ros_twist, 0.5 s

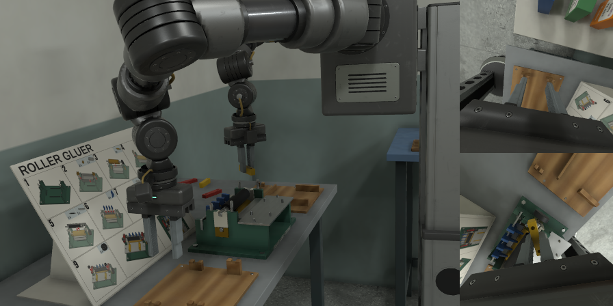R 398 -190 164, 0 0 -100, -73 -68 0, 13. L 390 400 162, 0 0 -100, 100 -9 0, 38. Base. Camera -8 1212 527, 30 -93 -21, -95 -29 -7

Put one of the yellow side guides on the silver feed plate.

right_twist: {linear: {x: -0.108, y: 0.233, z: -0.006}, angular: {x: 0.00, y: 0.00, z: 1.03}}
right_gripper: {position: 0.000}
left_twist: {linear: {x: 0.000, y: 0.000, z: 0.000}, angular: {x: 0.00, y: 0.00, z: 0.00}}
left_gripper: {position: 0.038}
cmd_vel: {linear: {x: 0.000, y: 0.000}, angular: {z: 0.000}}
